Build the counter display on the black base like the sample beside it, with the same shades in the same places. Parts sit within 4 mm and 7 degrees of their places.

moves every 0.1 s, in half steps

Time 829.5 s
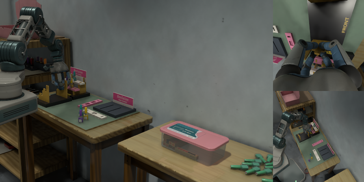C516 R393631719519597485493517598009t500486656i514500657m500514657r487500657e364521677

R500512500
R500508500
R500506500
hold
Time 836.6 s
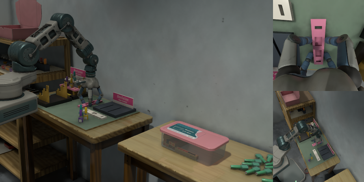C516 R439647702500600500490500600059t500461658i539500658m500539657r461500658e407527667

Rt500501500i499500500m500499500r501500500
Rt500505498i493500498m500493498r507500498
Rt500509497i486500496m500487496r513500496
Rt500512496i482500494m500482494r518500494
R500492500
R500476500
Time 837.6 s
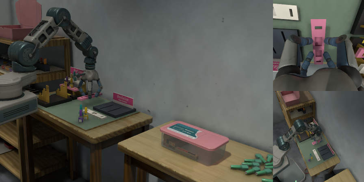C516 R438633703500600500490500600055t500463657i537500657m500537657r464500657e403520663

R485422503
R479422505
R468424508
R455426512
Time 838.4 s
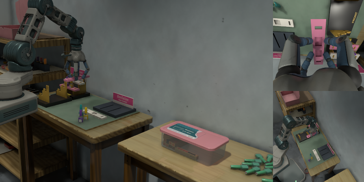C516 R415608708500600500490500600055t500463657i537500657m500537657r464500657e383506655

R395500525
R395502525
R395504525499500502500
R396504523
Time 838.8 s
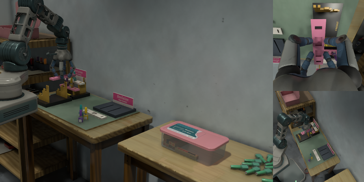C516 R393609713500600500491500600055t500463657i537500657m500537657r464500657e371505656

R402512521e446504511
R411522517
R428536511
R451550503
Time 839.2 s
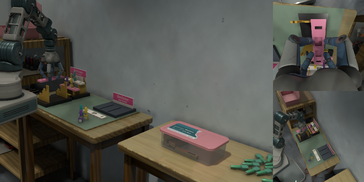C516 R377614715500600500491500600055t500464657i537500657m500537657r464500657e361506659

R474556497
R489556494
R502546492500502500500
R507534492
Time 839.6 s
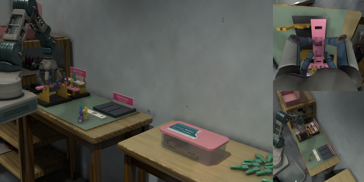C516 R374626714500600500492500600055t500464657i537500657m500537657r464500657e361510664

R506520494
R504510497
hold
hold
R500500500
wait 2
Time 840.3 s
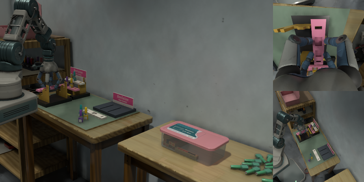C516 R374628714500600500492500600055t500463657i537500657m500537657r464500657e362511666

hold
R501500498
R501504498502500501500
R501506498
R501508498
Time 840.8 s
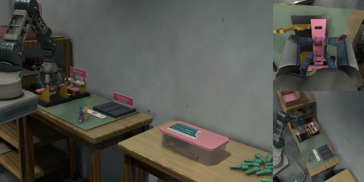C516 R374629714500600501492499600055t500463657i537500657m500537657r464500657e362511666

R501510498
R501510498
R500510500
R500510500
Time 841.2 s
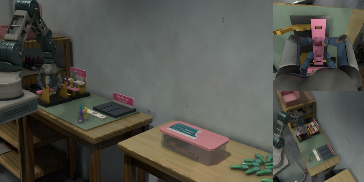C516 R375632714500600501492499600055t500463657i537500657m500537657r464500657e363512667

R500510500
R500510500
R500510500t500509497m501484494r516501494
R500510500i483501493m501484494r516501494
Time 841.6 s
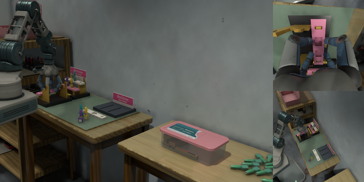C516 R375634714500600501492499600055t500463657i537500657m500537657r464500657e363513668

R500508500i483501493m501484494r516501494
R500506500i483501494m501484495r515501495
hold
R500500500
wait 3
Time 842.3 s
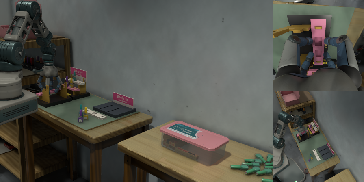C516 R375635714500600501492499600055t500463657i536500657m500537657r464500657e363514669

hold
hold
Ri484501495m501485495r515501495
Rt500504499i492500498m501493498r507500498
Rt500499500i501500500m500501500r499500500
Rt500498500i502500500m500502500r498500500
Rt500496500i504500500m500504500r496500500
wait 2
Rt500499500r498500500
Rt500499500i501500500m500501500
Ri501500500
Rt500499500i501500500r499500500
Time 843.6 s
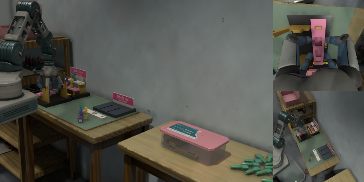C516 R375635714500600501492499600065t500458657i542500657m500542657r458500657e363514669

R500492500i501500500
R500482500
R501476498
R500476500
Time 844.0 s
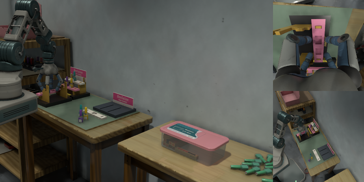C516 R375631713500600501492499600066t500457657i542500657m500542657r458500657e363512667

R500484500
hold
hold
R500498500t500498500i502500500m500502500r498500500
R501484498t500497500i503500500m500504500r497500500
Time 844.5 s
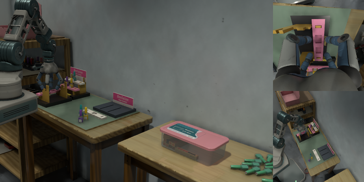C516 R375629714500600501492499600066t500457657i543500657m500542657r457500657e362511666

R501466498i503500500r497500500
R505448496500502500500
R510434494500506500500
R523430483499514502500
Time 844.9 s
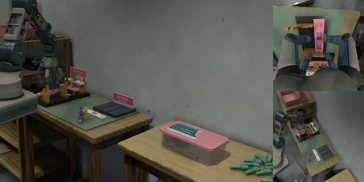C516 R375619713500600501494499600072t500455657i545500657m500546657r455500657e361507660

R539434471499522502500
R560456457499534502500
R573482446500544500500
R581508439498550499500
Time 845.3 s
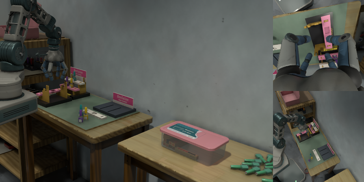C516 R387610705499600501517499598073t500455657i546500657m500546657r454500657e365502650

R585522437498552499500
R587532436497554501500
R587534436499554502500
R587532436500552500500
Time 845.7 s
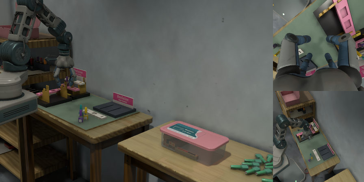C516 R405616692499600500553500584073t500455657i546500657m500546657r454500657e374502648

R585532437500552500500
R585532437498552499500
R587532436498552499500
R587532436501554498500
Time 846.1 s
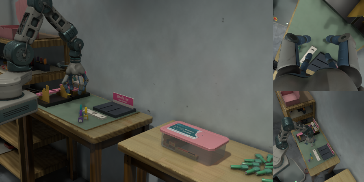C516 R423623678499600500581501558073t500455657i546500657m500546657r454500657e387504646

R586532435500554500500
R585534437498552499500
R581534439498550499500e564526487
R573532446501544498500e556526485
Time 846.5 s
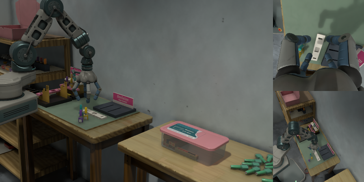C516 R441630665499600500597501523073t500455657i546500657m500546657r454500657e402508644

R559530455501536498500
R541524470500524500500
R522518485498514499500
R507510495
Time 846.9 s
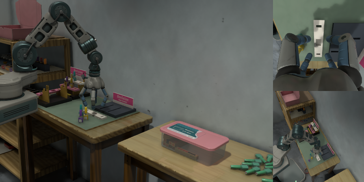C516 R451635658499600500600501504073t500455657i546500657m500546657r454500657e410512642

R503506499
hold
hold
hold
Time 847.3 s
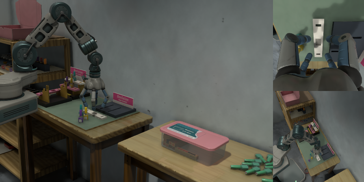C516 R451636658500600500600500503073t500455657i546500657m500546657r454500657e411513642

R500512500500502500500
R501528498
R501542498
R500546500501500498500
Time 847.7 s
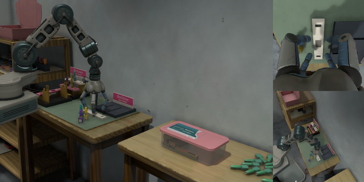C516 R451641658500600500600500503073t500455657i546500657m500546657r454500657e414516643

R500536500
R500524500
R500512500
hold
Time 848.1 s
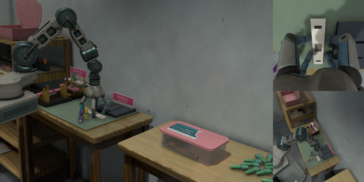C516 R451647658500600500600500503073t500455657i546500657m500546657r454500657e417519644

R500500500
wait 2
Rt500504500i495500500m500496500r505500500
hold
Rt500504500m500496500
Rt500504500i495500500m500496500r505500500
Rt500504500i495500500m500496500r505500500
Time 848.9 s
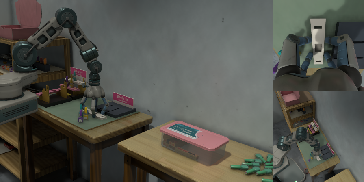C516 R451647658500600500600500503062t500460657i539500657m500541657r460500657e417519644

Rt500504500m500496500
Rt500499500i501500500m500496500r505500500
Rt500499500i499500500m500501500r501500500
Rt500504499i492500498m500494499r507500498
R500502500t500510498i485500496m500488497r513500496
Rt500512497i482500494m500483495r518500494
hold
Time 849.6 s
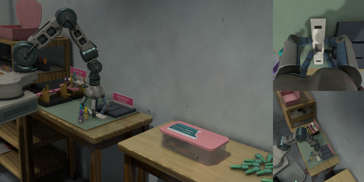C516 R451647658501600500600499503055t500463657i536500657m500537657r464500657e417519644

R500492500t500510497
R499476502m500485495
R492456507500494500500
R479440514500488500500
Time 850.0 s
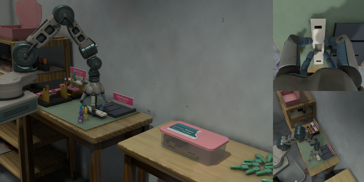C516 R450641659501600500600499505055t500463657i536500657m500537657r464500657e414516643

R463434526500478500500
R448436537499468502500
R437444548499458502500
R426452555500452500500
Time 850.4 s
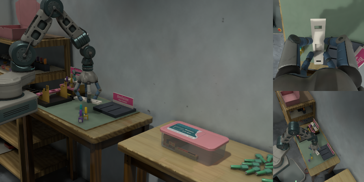C516 R439628667500600500595500530055t500463657i536500657m500537657r464500657e400508644

R419458561500448500500
R415460563499446502500
R414462565499444502500
R413464564500444500500
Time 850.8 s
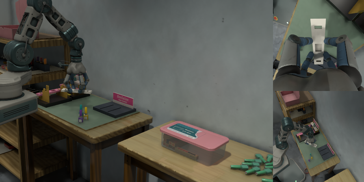C516 R423620679500600500579500561055t500463657i536500657m500537657r464500657e385503646

R413464564500444500500
R415462563499446502500
R417462564499446502500
R415462563499444502500
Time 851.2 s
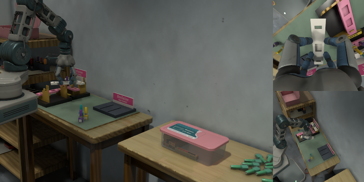C516 R402612693500600500544500590055t500463657i536500657m500537657r464500657e373501647

R414464562502444501500
R415470563502446501500
R424488556500448500500
R437514545500452500500e476514532
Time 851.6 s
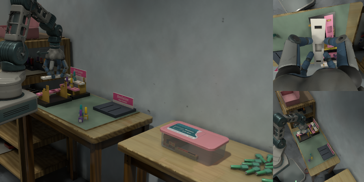C516 R387607705500600500511500599055t500463657i536500657m500537657r464500657e365501649

R459536530499462502500
R483550511502478501500
R504550497502490501500
R507538492
